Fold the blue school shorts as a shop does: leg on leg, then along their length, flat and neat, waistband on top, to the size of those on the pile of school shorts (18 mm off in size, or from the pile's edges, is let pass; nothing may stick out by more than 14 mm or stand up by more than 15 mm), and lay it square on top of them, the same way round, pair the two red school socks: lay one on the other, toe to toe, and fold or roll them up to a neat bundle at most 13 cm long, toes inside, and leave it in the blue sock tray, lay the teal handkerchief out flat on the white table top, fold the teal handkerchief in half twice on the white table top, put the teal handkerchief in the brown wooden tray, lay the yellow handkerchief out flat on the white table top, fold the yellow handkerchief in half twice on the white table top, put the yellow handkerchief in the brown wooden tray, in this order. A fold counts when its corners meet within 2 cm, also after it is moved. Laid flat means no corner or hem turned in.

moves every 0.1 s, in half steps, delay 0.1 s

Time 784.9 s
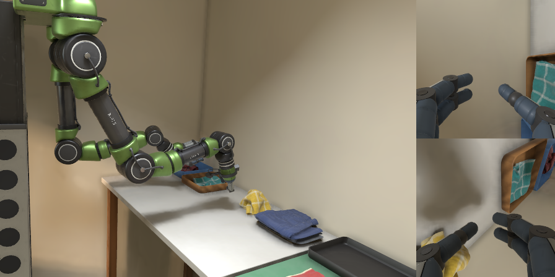C512 R524622619507567574466432565020t500481645i512518647m488518647e444586541 L495602658595506531490599512035t500526646i512474647m488475646e362596616

R515504481504528512500 L483496466538528510500
R515506480503528510500 L481498467538526510500
R515506478502528510500 L479500467538526512500
R514506476502528510500 L479500467538526512500
R514504476502528510500 L477502467538526512500
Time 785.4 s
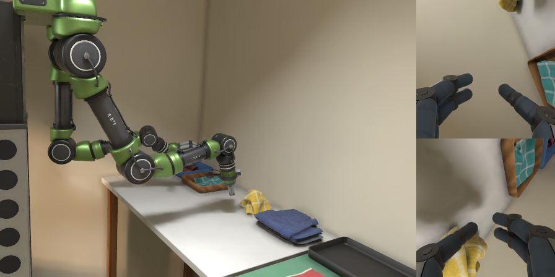C512 R528623615517566573486428568020t500481645i512518647m488518647e444586539 L491601651599508514487590542035t500526646i512474647m488475646e356596615

R515506478502530510500 L477502469538526512500
R513506476502530510500 L475506471539526514500
R513508476502528510500 L473506472539524514500
R512506474501528508500 L471506472541524514500
R514506474501528508500 L471508472541524514500
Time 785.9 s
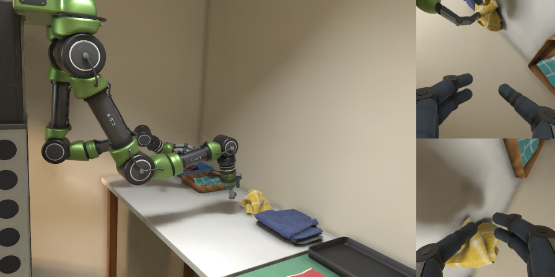C512 R532625609527567569506427568020t500481645i512518647m488518647e444586538 L487602644599516498490573568035t500526646i512474647m488475646e351596614

R512506472501528508500 L470508476539524514500
R512508472502528510500 L470510478539524514500
R512508470500528510500 L469510482539524514500
R512508470500530510500 L467510483539524514500
R512508470499530508500 L467510485539522516500
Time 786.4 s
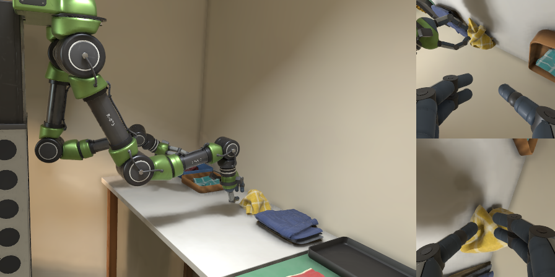C512 R535627603537569563525428565020t500481645i512518647m488518647e444586537 L481605639595529487497549587035t500526646i512474647m488475646e345595613

R510508470499528508500 L465510485541522516500
R507508469499528508500 L466510487541522516500
R507508469499528508500 L464510491541522516500
R507510467499530508500 L465508493539520516500
R507510469499528508500 L465510495539520516500
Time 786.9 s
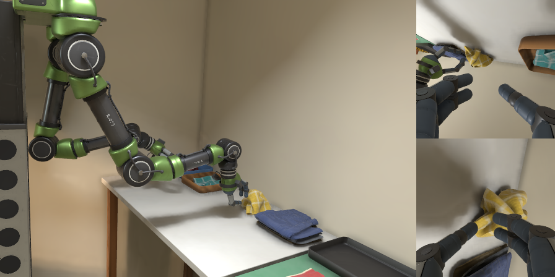C512 R537629597545572553543430558020t500481645i512518647m488518647e445586536 L473608636587545483508521597035t500526646i512474647m488475646e339594612

R506508473499524506500 L469508497532516513500
R503504479499518504500 L475506498526514510500
R502502486 L486504498515508506500
hold
hold
